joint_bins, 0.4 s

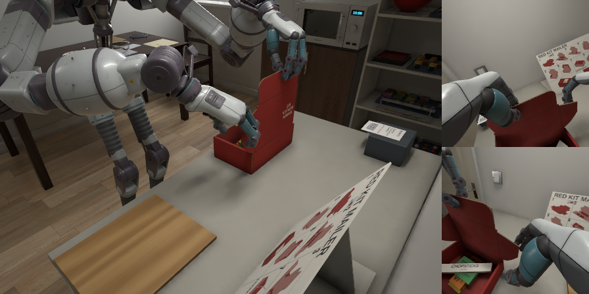R joints 73 43 -54 91 70 -57 36, 815 -134 167, -10 46 -88, 98 18 -1, 61, tips 21 17 153, 30 98 155, 6 99 154. L joints 67 20 -32 101 26 -86 42, 826 56 278, 18 -21 -96, -98 -1 -18, 0, tips 21 -49 153, 29 -66 155, 5 -66 153. Torso joints 516. Base. Camera 1247 -659 565, -57 61 -54, 74 67 -2

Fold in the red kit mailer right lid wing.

124 132 129 138 123 131 135 130 128 128 128 128 128 128 128 128 128 128 127 127 129 123 125 133 0 128 128 128 128 128 128 128 128 128 128 128 128 128
